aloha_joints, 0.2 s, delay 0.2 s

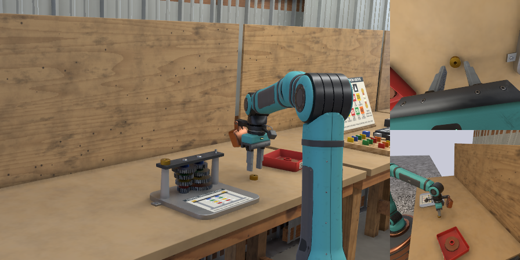R joints 38 3 102 0 75 -36, 547 -386 47, 0 0 -100, 5 100 0, 42. Camera -459 1051 525, 66 -73 -20, -74 -67 3
[0.671, 0.057, 1.777, 0.001, 1.310, -0.625, 0.38]

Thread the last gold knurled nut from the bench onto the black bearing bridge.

[0.669, 0.056, 1.781, 0.001, 1.304, -0.628, 0.38]
